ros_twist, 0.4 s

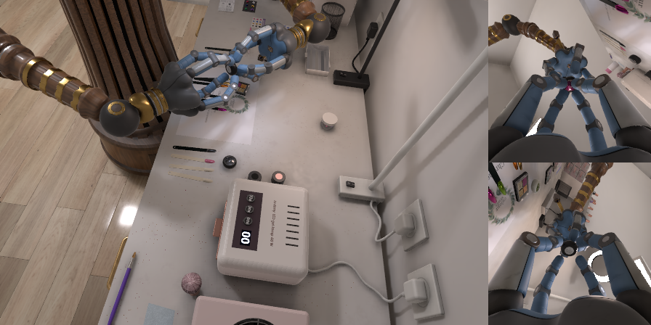R 631 9 908, 0 100 0, 30 0 95, 44, tips 0 -32 179, 31 0 179, 0 31 179, -31 0 179. L 632 50 909, 0 -100 0, 14 0 -99, 16, tips 0 18 178, 20 0 178, 0 -17 177, -19 1 177. Camera 1131 -360 1442, -40 38 -84, 61 79 7

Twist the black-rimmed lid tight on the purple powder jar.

right_twist: {linear: {x: 0.002, y: -0.002, z: -0.002}, angular: {x: 0.00, y: 0.00, z: 0.00}}
right_gripper: {position: 0.044}
right_thumb: {thumb_x: 0.000, thumb_y: 0.000, thumb_z: 0.000}
right_index: {index_x: 0.000, index_y: 0.000, index_z: 0.000}
right_middle: {middle_x: 0.000, middle_y: 0.000, middle_z: 0.000}
right_ring: {ring_x: 0.000, ring_y: 0.000, ring_z: 0.000}
left_twist: {linear: {x: 0.000, y: 0.000, z: 0.000}, angular: {x: 0.00, y: 0.00, z: 0.00}}
left_gripper: {position: 0.001}
left_thumb: {thumb_x: 0.000, thumb_y: 0.000, thumb_z: 0.000}
left_index: {index_x: 0.000, index_y: 0.000, index_z: 0.000}
left_middle: {middle_x: 0.000, middle_y: 0.000, middle_z: 0.000}
left_ring: {ring_x: 0.000, ring_y: 0.000, ring_z: 0.000}
